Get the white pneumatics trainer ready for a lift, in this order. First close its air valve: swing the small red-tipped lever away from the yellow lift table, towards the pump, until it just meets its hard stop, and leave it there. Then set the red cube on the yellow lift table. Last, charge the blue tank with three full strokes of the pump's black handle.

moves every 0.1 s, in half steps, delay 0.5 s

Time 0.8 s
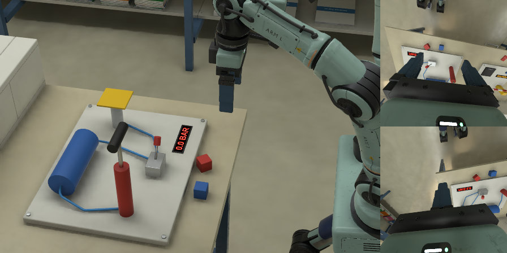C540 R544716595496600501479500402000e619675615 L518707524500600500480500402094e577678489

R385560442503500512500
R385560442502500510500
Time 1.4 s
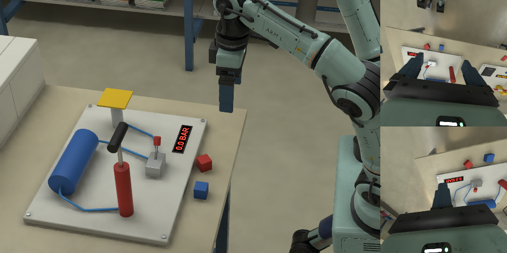C540 R517731581488599503479500402000e591682616 L518707524500600500480500402094e577678489

R400584458503500512500
R407592465502500510500
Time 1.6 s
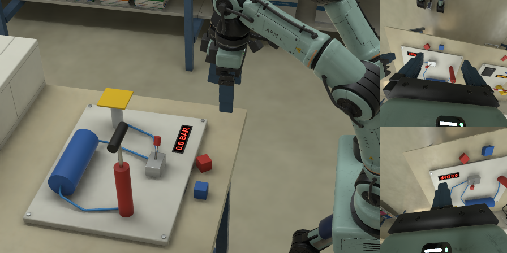C540 R507736576485599503479500402000e582686613 L518707524500600500480500402094e577678489

R425592475501500508500
R442586485500500506500
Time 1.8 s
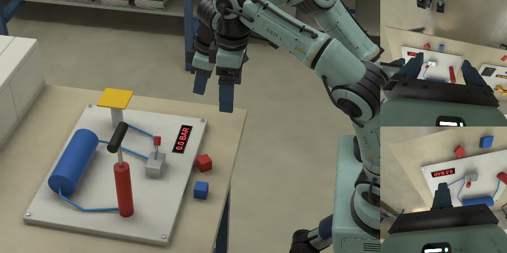C540 R498741571483598504479500402000e573691609 L518707524500600500480500402094e577678489

R461570495500500506500
R476552499
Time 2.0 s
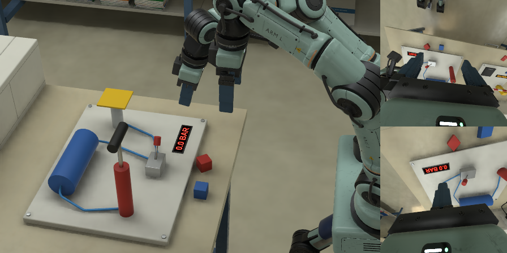C540 R489747567480598505479500402000e566696605 L518707524500600500480500402094e577678489

R486532502
hold
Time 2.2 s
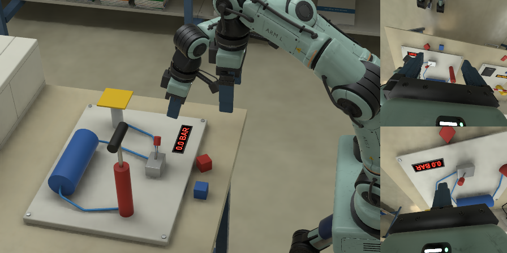C540 R482755564478597505479500402000e560701601 L518707524500600500480500402094e577678489

hold
hold
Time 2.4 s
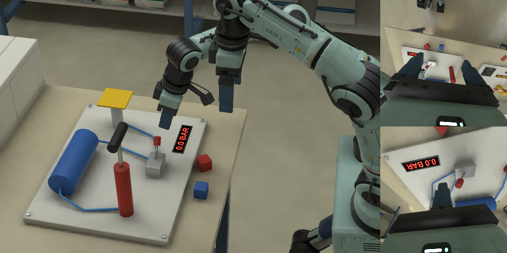C540 R477762563476597505479500402000e556706598 L518707524500600500480500402094e577678489

hold
R501498493
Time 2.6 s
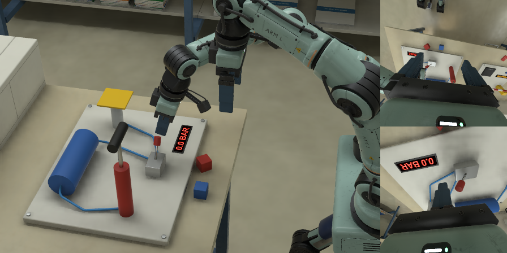C540 R475766563475597505479500402000e555708597 L518707524500600500480500402094e577678489

R499496483
R497496471
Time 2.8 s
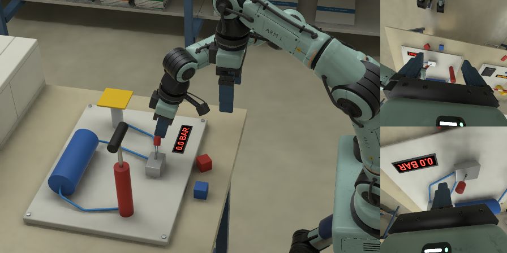C540 R475768563475597505479500402000e554709597 L518707524500600500480500402094e577678489

R493496464
R493500457
R490500456
R492502456
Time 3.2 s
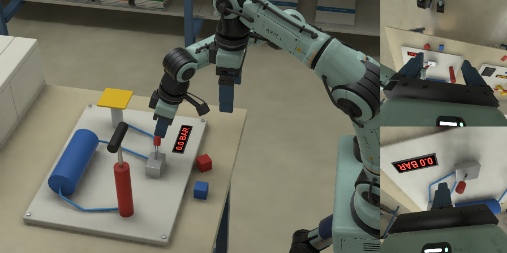C540 R475768563475597505479500402000e554709597 L518707524500600500480500402094e577678489

R491502458
R493500464
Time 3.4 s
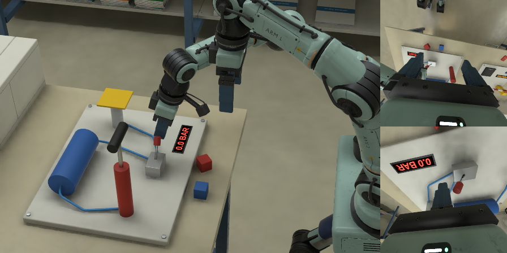C540 R475767562475597505479500402000e554709596 L518707524500600500480500402094e577678489

R494502470
R494502474
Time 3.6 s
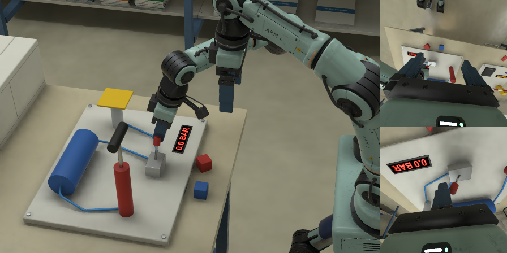C540 R474767559475597505479500402000e553710593 L518707524500600500480500402094e577678489

R493502479
R496500484
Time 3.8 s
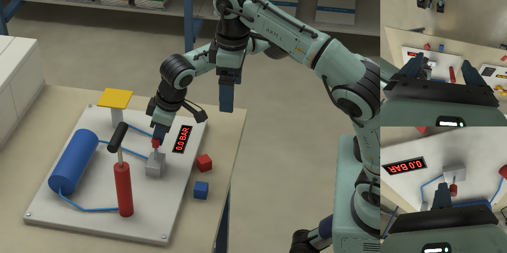C540 R473767554475597505479500402000e552712590 L518707524500600500480500402094e577678489

R498500490
hold
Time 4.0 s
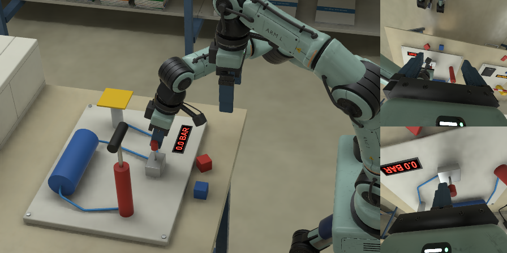C540 R473767551475597505479500402000e552713587 L518707524500600500480500402094e577678489

hold
R499500498
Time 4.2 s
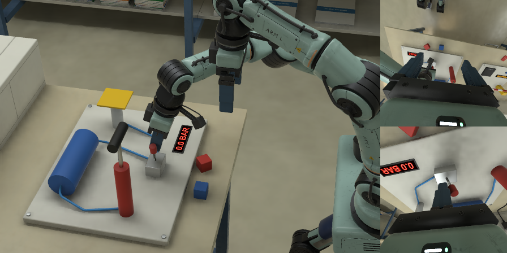C540 R472767549475597505479500402000e551715584 L518707524500600500480500402094e577678489

hold
hold
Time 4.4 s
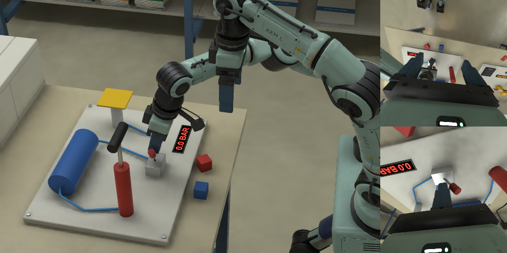C540 R472767547475597505479500402000e551716582 L518707524500600500480500402094e577678489

hold
R506480504501498502500e504492514
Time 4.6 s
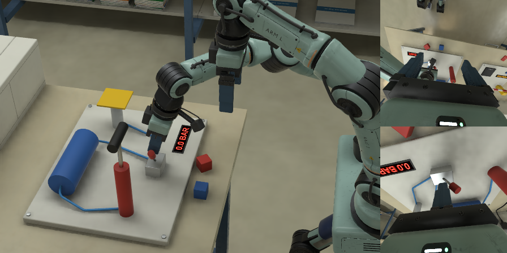C540 R472767547475597505479500402000e551716582 L518707524500600500480500402094e577678489

R509462511499494503500e509478527
R514448538496486506500e519458561
R515452567492476508540e530444598
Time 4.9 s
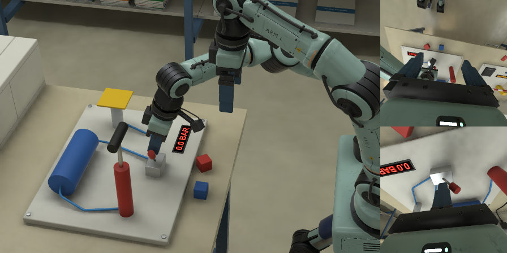C540 R471767546475597505479500402000e551716581 L518707524500600500480500402094e577678489

R523480590490468513540
R533510599490464517535
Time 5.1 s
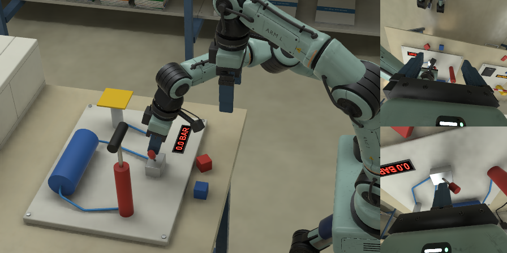C540 R472767546475597505479500402000e551716581 L518707524500600500480500402094e577678489

R552532587493462525500
R570538568495464528500
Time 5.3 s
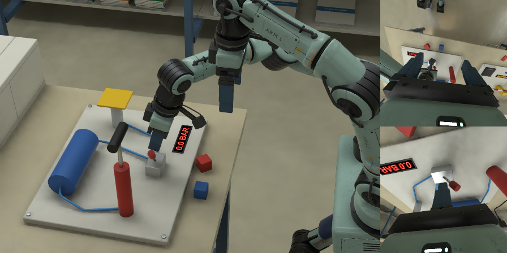C540 R472764547474596505481500402000e551715583 L518707524500600500480500402094e577678489

R591534542496466532500
R605530523499468533500
